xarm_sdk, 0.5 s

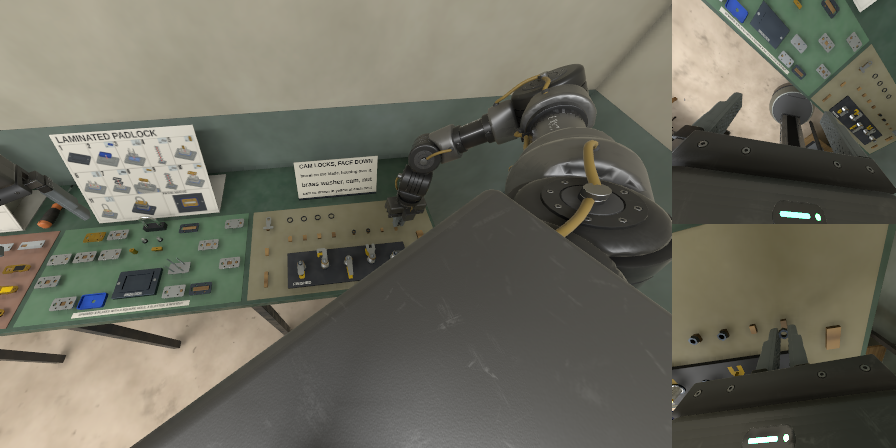R 348 -474 44, 0 0 -100, -44 -90 0, 12. L 550 228 406, 0 0 -100, 0 -100 0, 110. Head -36 58. Camera 107 -41 744, 43 -31 -85, -58 -81 0
right.set_servo_cartesian([347.6, -474.2, 44.5, 180.0, -0.2, -26.2])
right.set_gripper_position(95)
left.set_servo_cartesian([549.6, 227.9, 406.3, -180.0, 0.1, 0.0])
left.set_gripper_position(850)
head.move(-35.7, 57.7)

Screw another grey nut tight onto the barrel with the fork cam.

right.set_servo_cartesian([335.6, -431.5, 77.6, 180.1, -0.2, 19.7])
right.set_gripper_position(1)
left.set_servo_cartesian([549.3, 228.2, 406.4, -180.0, 0.1, 0.1])
head.move(-35.6, 57.7)
